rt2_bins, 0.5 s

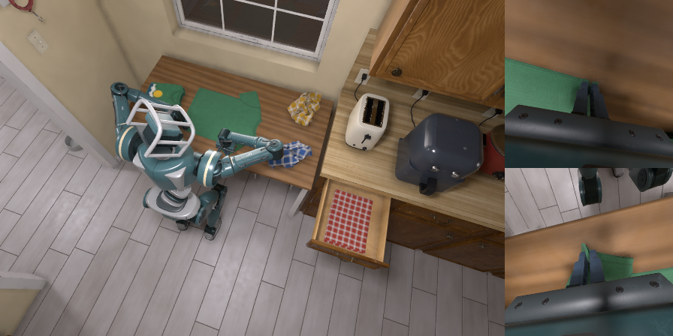R 285 -185 814, 2 1 -100, 0 100 1, 6. L 369 130 815, 14 0 -99, -1 100 0, 6. Base. Camera -416 -548 2278, 41 12 -91, 31 -95 2

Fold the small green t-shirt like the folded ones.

0 128 128 129 128 130 128 253 128 124 128 128 128 128 252 128 128 128
